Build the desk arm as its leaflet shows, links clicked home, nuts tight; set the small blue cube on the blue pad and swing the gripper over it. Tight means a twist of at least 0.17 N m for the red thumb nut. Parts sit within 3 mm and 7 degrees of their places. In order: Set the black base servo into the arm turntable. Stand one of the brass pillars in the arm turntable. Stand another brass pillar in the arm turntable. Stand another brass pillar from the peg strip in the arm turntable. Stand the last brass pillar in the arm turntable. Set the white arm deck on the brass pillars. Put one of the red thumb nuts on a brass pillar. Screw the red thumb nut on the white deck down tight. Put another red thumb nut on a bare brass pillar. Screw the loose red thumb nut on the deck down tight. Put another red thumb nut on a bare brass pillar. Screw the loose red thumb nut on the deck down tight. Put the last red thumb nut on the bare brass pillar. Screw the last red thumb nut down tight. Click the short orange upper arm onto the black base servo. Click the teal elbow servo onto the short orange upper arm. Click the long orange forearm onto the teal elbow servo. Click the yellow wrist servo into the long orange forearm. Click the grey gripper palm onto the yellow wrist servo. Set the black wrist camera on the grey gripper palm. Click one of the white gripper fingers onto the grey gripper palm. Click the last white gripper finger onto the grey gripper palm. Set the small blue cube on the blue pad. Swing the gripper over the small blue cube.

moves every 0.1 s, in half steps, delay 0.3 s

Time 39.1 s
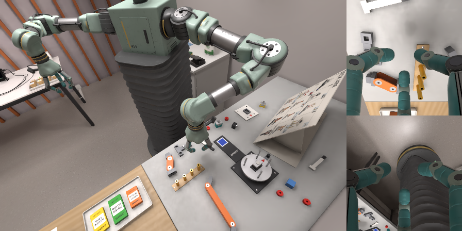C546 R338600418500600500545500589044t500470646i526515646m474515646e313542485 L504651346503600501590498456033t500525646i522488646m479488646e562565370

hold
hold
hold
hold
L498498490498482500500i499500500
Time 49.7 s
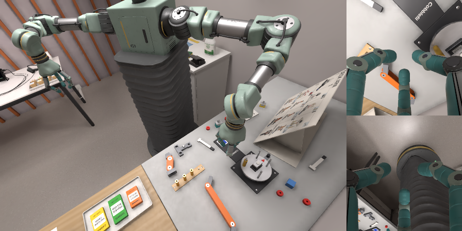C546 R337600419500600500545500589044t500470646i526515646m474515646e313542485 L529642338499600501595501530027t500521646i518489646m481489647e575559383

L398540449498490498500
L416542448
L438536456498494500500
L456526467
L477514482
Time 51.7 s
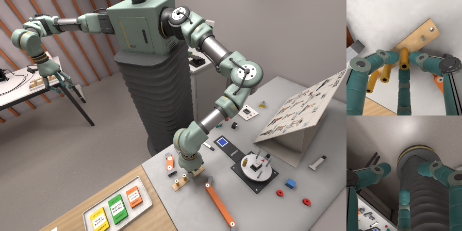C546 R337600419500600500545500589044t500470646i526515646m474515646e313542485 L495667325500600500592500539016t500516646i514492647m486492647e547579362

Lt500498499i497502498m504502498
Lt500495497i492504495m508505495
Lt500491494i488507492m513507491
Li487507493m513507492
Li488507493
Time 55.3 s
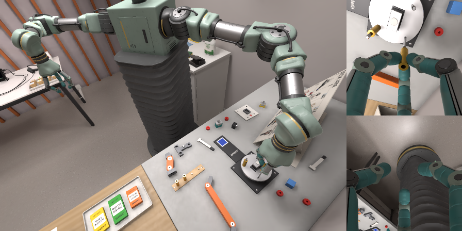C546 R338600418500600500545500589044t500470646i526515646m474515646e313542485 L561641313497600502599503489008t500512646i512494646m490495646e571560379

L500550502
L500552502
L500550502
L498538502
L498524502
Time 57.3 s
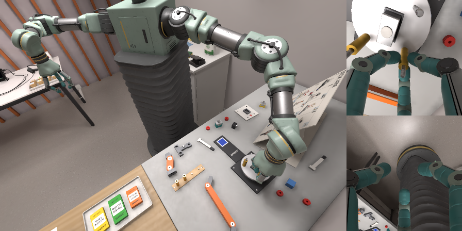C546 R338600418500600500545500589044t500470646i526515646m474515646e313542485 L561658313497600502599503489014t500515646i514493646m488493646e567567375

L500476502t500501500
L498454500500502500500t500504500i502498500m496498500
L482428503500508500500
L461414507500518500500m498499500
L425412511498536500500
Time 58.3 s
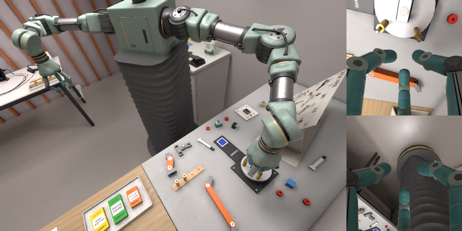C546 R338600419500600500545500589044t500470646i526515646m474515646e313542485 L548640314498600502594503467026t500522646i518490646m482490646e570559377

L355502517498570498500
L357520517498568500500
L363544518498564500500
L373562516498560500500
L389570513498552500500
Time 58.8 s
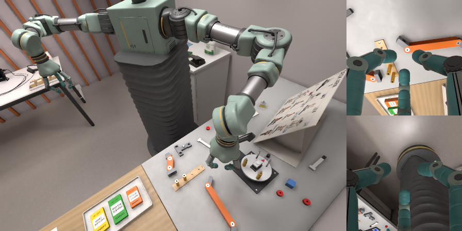C546 R337600418500600500545500589044t500470646i526515646m474515646e313542485 L517635317499600501566501425026t500522646i518490646m482490646e560560367

L407568512498544500500
L431556510498534500500
L451542508498524500500
L472522505498514500500
hold
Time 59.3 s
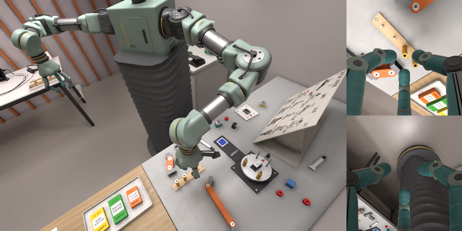C546 R337600418500600500545500589044t500470646i526515646m474515646e313542485 L491649319500600500530500405026t500522646i518490646m482490646e545568358

L498500500
L502498502
hold
hold
hold
hold
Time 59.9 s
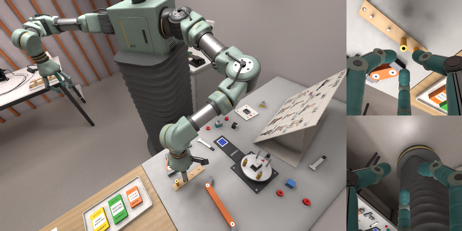C546 R337600419500600500545500589044t500470646i526515646m474515646e313542485 L486653319500600499522499402026t500522646i518490646m482490646e542570357

L502496502
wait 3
L502516502e487504494
L500536502502500500500
L500552502
L500556502
L500552502
L502542502t500497500i497502500m503502500
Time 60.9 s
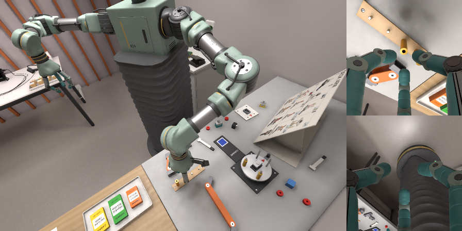C546 R337600419500600500545500589044t500470646i526515646m474515646e313542485 L486658319500600500522500403026t500522646i518490646m482490646e540572356

L503526504t500496500i496502500m504502500
L500512502t500496500i496502500m504502500
Lt500496500i496502500m504502500
Lt500496500i496502500m504502500
Lt500496500i496503500m504502500
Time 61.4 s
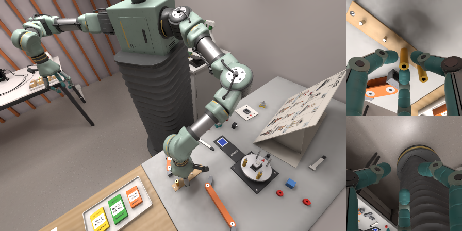C546 R337600419500600500545500589044t500470646i526515646m474515646e313542485 L487667319500600500522500403019t500518646i515491647m485491646e538577357

Lt500496500i496503500m504502500
Lt500496500i498501500m504503500
Lt500498499i496502498m503502498
Lt500495497i491505495m508505495
L502498502t500492495i487508492m512507492
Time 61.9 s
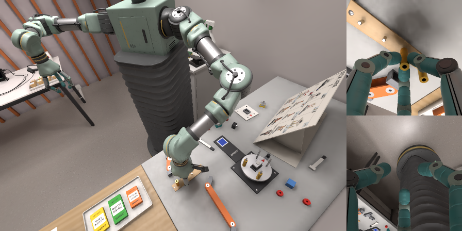C546 R337600419500600500545500589044t500470646i526515646m474515646e313542485 L486667319500600500522500403011t500513647i512493647m489493647e538577357

Lt500491495
hold
hold
L500474502i489507493
L505450503500498500500
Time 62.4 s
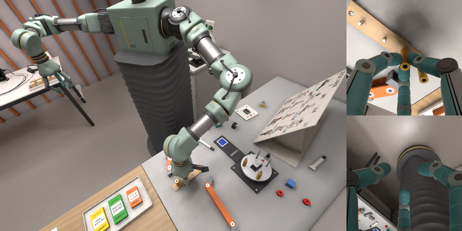C546 R337600419500600500545500589044t500470646i526515646m474515646e313542485 L487667319500600500522500403008t500513646i510494646m490494646e538577357

L525424506500492500500
L555416513500482498500
L596424518500470498500
L626438525500462498500
L647450529500456498500
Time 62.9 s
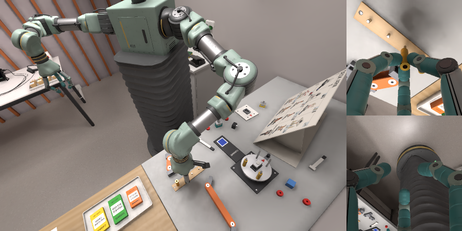C546 R337600418500600500545500589044t500470646i526515646m474515646e313542485 L490657320500600500526500404008t500513646i510494646m490494646e544571358

L651454531500454498500
L651454531500452498500
L651454531500452498500
L649452531498452498500
L651452531497452496500i490507494m510507494
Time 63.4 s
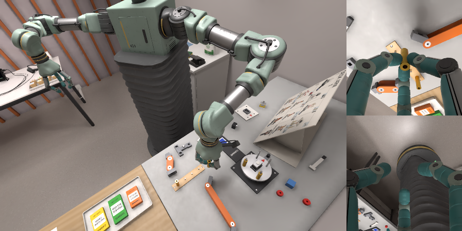C546 R338600419500600500545500589044t500470646i526515646m474515646e313542485 L520645326502600499555499417008t500513646i510494646m490494646e566562373

L649452531497452496500
L647456529499454496500
L632470526500458498500
L609490522500466498500
L569516514498478498500
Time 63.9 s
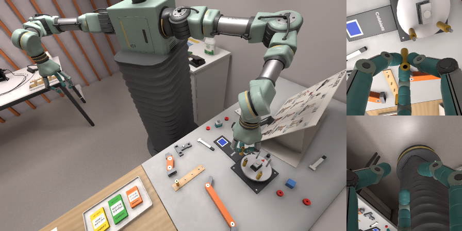C546 R338600419500600500545500589044t500470646i526515646m474515646e313542485 L552636332504600499581496442008t500513646i510494646m490494646e581553392

L532534509
L509530505
hold
L498502502500500500500
hold
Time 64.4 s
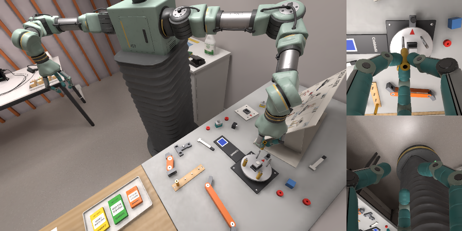C546 R338600418500600500545500589044t500470646i526515646m474515646e313542485 L567639335505600499589495455008t500513646i510494646m490494646e584551398

Lt500491495i491508494
hold
hold
L498496502
hold
L496496503
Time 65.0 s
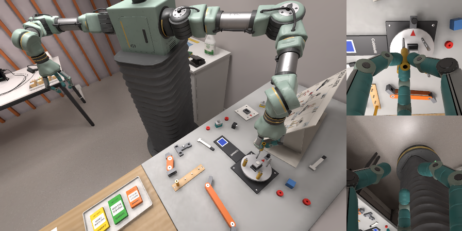C546 R338600419500600500545500589044t500470646i526515646m474515646e313542485 L567639335505600499589496456008t500513646i510495646m490494646e584551397

L498496502
Lm509507495
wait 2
L500500502500500502500
L500502502501500506500
L500508502
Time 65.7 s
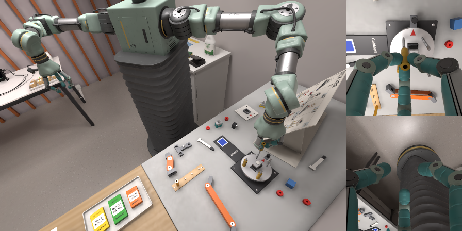C546 R338600418500600500545500589044t500470646i526515646m474515646e313542485 L567639335505600499589495456008t500513646i510495646m490495646e584551397

L498516502
L498528502
L498540502
L500548502
L500552502
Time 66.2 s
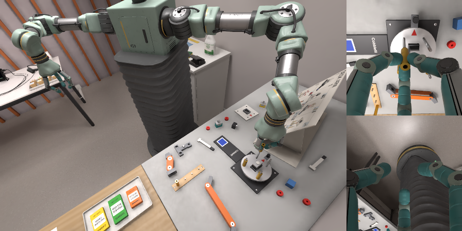C546 R338600418500600500545500589044t500470646i526515646m474515646e313542485 L567642335502600500590498455008t500513646i510495646m490495646e583552396

L500552502
L500550502
L500538502
L500526502
Lm509508494
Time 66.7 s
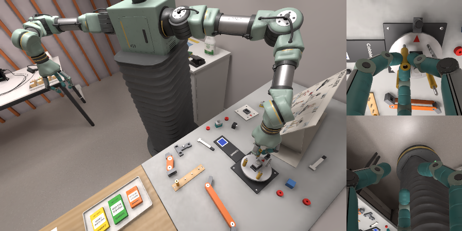C546 R338600418500600500545500589044t500470646i526515646m474515646e313542485 L567654335502600500590498456008t500513646i510495646m490495646e581555392

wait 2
Lt500493497i493506496m507506496
Lt500497499i498502499m502502499
Lt500501500i501500500m499500500
Lt500502500i502499500m498499500
Lt500503500i503498500m497498500
Lt500503500
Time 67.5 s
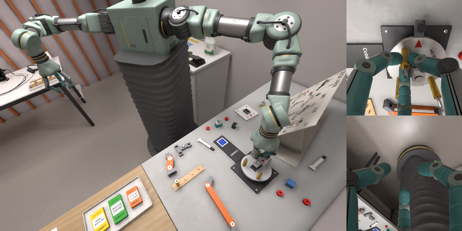C546 R337600419500600500545500589044t500470646i526515646m474515646e313542485 L567658335502600500590498455011t500515646i512494647m489494647e580556390

L498498502t500502500i502499500
Li503498500m497498500
L498494502
L498476502t500501500m498498500
L496454501t500503500i503498500m497498500
L479430497500498500500m497498500
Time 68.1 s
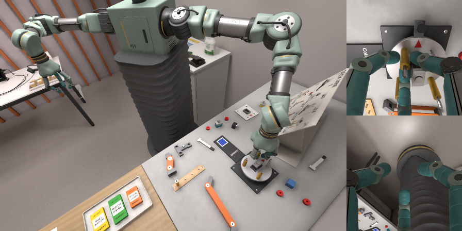C546 R338600418500600500545500589044t500470646i526515646m474515646e313542485 L567658335502600500590498456018t500518646i515492646m485492646e580556390

L456416493
L418416486500496500500i501499500
L391424478500494500500
L369440472500494502500t500501500
L361450469500492502500
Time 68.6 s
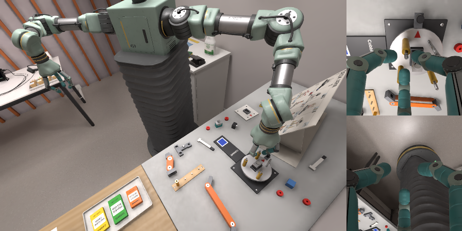C546 R338600419500600500545500589044t500470646i526515646m474515646e313542485 L562646334502600500590498456026t500521646i518490646m481490646e581553393

L357462470500492502500e446520422
L355474470500492500500e435516416
L355486470500492500500
L355498470500492500500
L357514470500492502500
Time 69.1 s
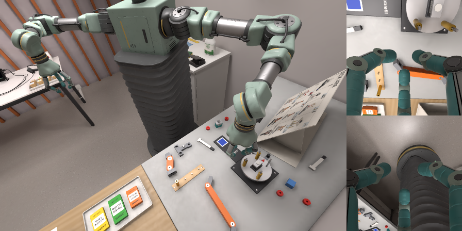C546 R337600418500600500545500589044t500470646i526515646m474515646e313542485 L534635327501600500592499461027t500522646i519489646m481489646e573557380

L359528470500494502500
L365548471500494502500
L372560473498494502500
L386566477498494502500
L401564480498494502500
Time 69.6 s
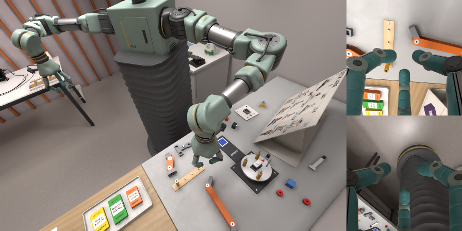C546 R337600418500600500545500589044t500470646i526515646m474515646e313542485 L503637320501600500594499466027t500522646i519489646m481489646e553563362

L424552485
L445538489
L471520495
hold
hold
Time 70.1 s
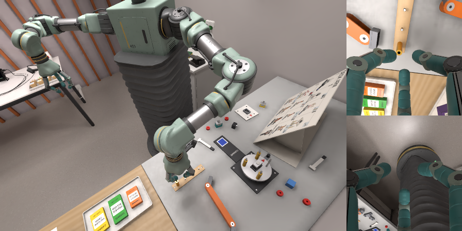C546 R337600418500600500545500589044t500470646i526515646m474515646e313542485 L481651314500600500595500470027t500522646i519489646m481489646e535572354

hold
hold
hold
hold
L502498502
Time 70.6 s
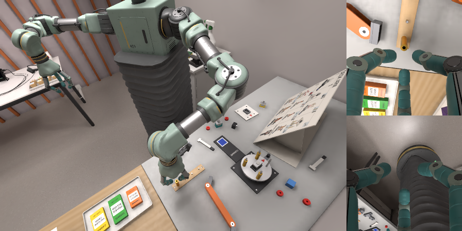C546 R337600419500600500545500589044t500470646i526515646m474515646e313542485 L478653314500600500595500470027t500522646i519489646m481489646e533573353

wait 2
L503516504500498500500
L503536504
L503552504
L502554502
L503550504
L503544504t500497500i496502500m504502500
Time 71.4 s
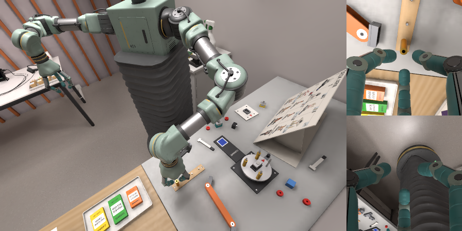C546 R337600419500600500545500589044t500470646i526515646m474515646e313542485 L478658314500600500596500471027t500522646i519489646m481489646e532576354

L500528502t500496500
Li496502500m504502500
Lt500496500i496502500m504502500
Lt500496500i496502500m504502500
Lt500496500i496503500m504502500
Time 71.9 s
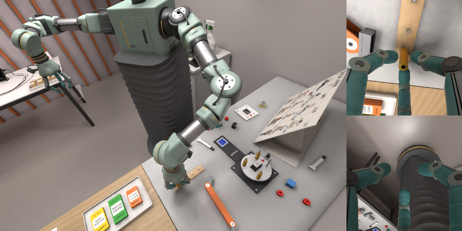C546 R337600419500600500545500589044t500470646i526515646m474515646e313542485 L478667314500600500596500471020t500518646i515491647m485491647e530581355

Lt500496500i496503500m504503500
Lt500496501i499500500m502501500
Lt500501500i498501499m502501499
Lt500497498i493504496m507503496
Lt500493495i488507493m511506493
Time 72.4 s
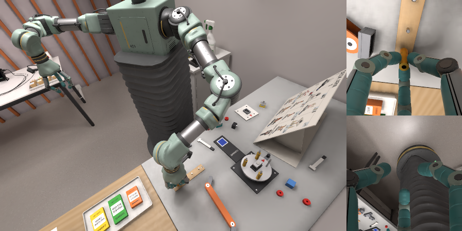C546 R337600419500600500545500589044t500470646i526515646m474515646e313542485 L478667314500600500596500471011t500513647i512493647m488493647e530581355

Lt500490495i486507492m513507493
hold
Lt500492496
hold
hold
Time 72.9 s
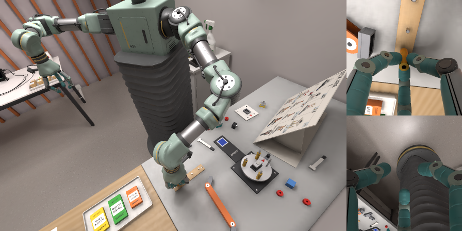C546 R337600419500600500545500589044t500470646i526515646m474515646e313542485 L478667314500600500596500471008t500512646i511494646m490494646e530581355

L502474502
L507450503500502500500
L527426505500518500500
L557420511500538498500
L597428512500564498500
L629442516500586500500
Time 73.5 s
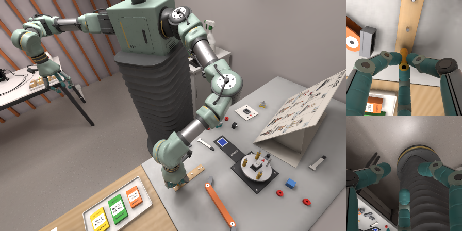C546 R337600418500600500545500589044t500470646i526515646m474515646e313542485 L479662314500600500595500470008t500512646i511494646m490494646e533577354

L649454519502598500500
L656458520500604500500
L656458520500606500500
L656460520500606500500
L653458518500606498500
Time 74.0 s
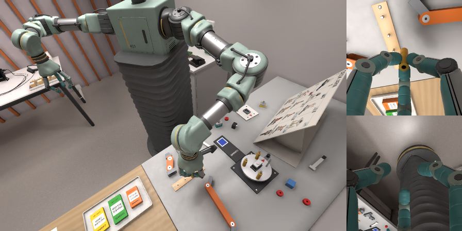C546 R337600419500600500545500589044t500470646i526515646m474515646e313542485 L502649317500600499566499425008t500512646i511494646m490494646e554565363

L653458518500606498500
L654458520500606498500
L654460520500606498500
L651460519500604498500
L647462517500600498500
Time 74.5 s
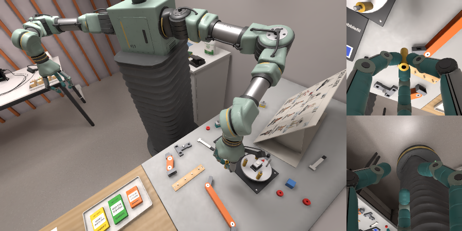C546 R337600419500600500545500589044t500470646i526515646m474515646e313542485 L536641321500600499493499400008t500512646i511494646m490494646e573557380

L631474518500592498500
L612490515500578498500
L573516512500552500500
L536534506500528500500
L509532505
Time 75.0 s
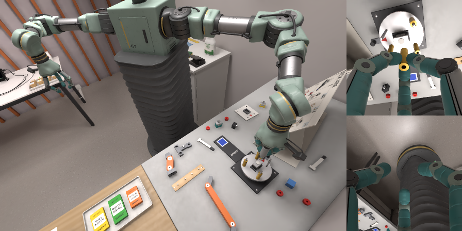C546 R338600419500600500545500589044t500470646i526515646m474515646e313542485 L567634325500600499428499431008t500512646i511494646m490494646e581554392

L500516502500502498500m512505493
hold
hold
hold
hold
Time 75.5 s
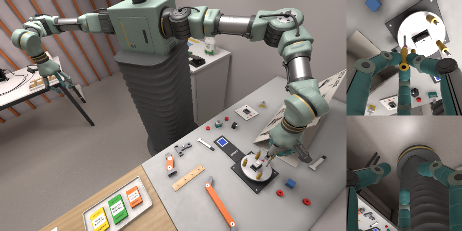C546 R338600418500600500545500589044t500470646i526515646m474515646e313542485 L574639326500600499417499444008t500512646i511494646m490494646e581554392

hold
L496496503
hold
hold
hold
L496500501
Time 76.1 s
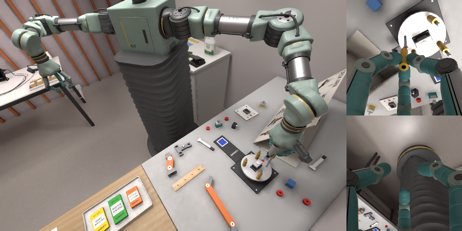C546 R338600418500600500545500589044t500470646i526515646m474515646e313542485 L574639326500600499417500444008t500512646i511494646m490494646e581554392

L496504499500500498500
L496508499
L498508500
L500510502
L501512504
L501524504
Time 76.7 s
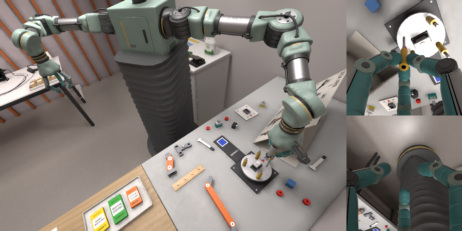C546 R338600418500600500545500589044t500470646i526515646m474515646e313542485 L573640325501600499417500444008t500512646i511494646m490494646e580555391

L498536502
L498548502
L498550502
L498550502
L498546502
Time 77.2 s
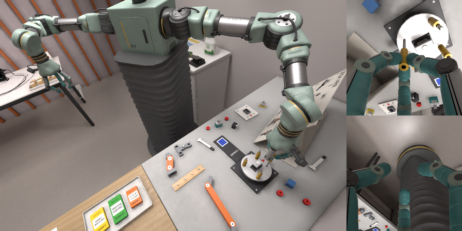C546 R338600419500600500545500589044t500470646i526515646m474515646e313542485 L574646325501600499417500444008t500512646i511494646m490494646e579556389

L498538502
L498524502
L498510502
hold
L498498502
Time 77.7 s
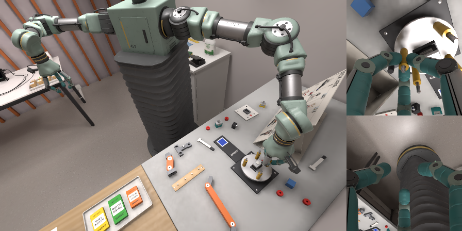C546 R338600418500600500545500589044t500470646i526515646m474515646e313542485 L574657325501600499417500444008t500512646i511494646m490494646e576559385

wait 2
Lt500496498i493504496m506502497
Lt500501500i499500500m501500500
Lt500502500i501499500m499499500
Lt500503500i502499500m498499500
Lt500504500i503498500m497498500
Lt500503500m497499500
Lt500501500
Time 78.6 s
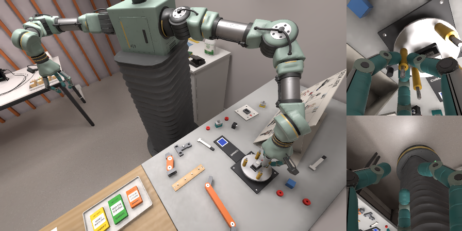C546 R338600418500600500545500589044t500470646i526515646m474515646e313542485 L573658325501600499417500444012t500514646i513493647m488493646e576560385

Lt500501501i502499500m498499500
L501484504t500502501m498499500
L501462504
L494444521500504500500t500508500i507496500m493496500
L481442552500510500500t500513500i511494500m489493500
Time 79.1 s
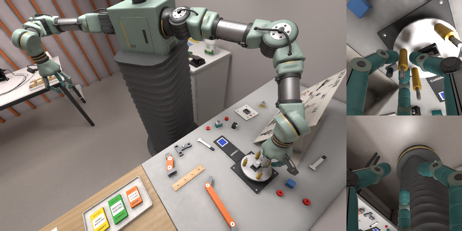C546 R338600418500600500545500589044t500470646i526515646m474515646e313542485 L573657325501600499417500444020t500518646i516491647m485491646e576559385

L469458593500518500500m490494500
L461484625500524500500
L462504647500528500500
L470516657502530502500
L483518659502530502500e531466586
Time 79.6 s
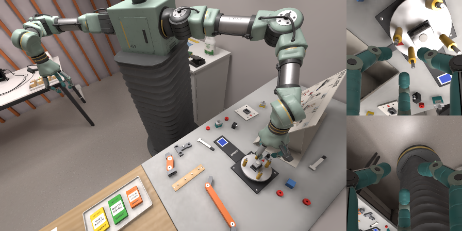C546 R338600418500600500545500589044t500470646i526515646m474515646e313542485 L569649338501600499413501451044t500531647i526485647m474485646e583553397

L497520661502532502500
L511520658500532502500
L523520658500532502500
L539520656502532502500e512460583
L550520652502532502500
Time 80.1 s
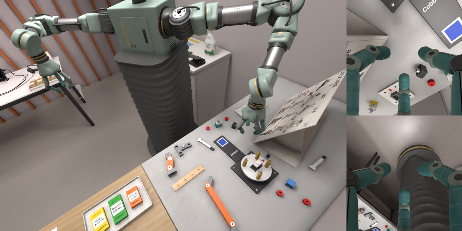C546 R337600418500600500545500589044t500470646i526515646m474515646e313542485 L566653371501600499404501473046t500531647i527485647m473484646e590544416

L563518641502530502500
L566516627500526502500
L562512603500522500500
L550508579500516500500
L533504551500510500500
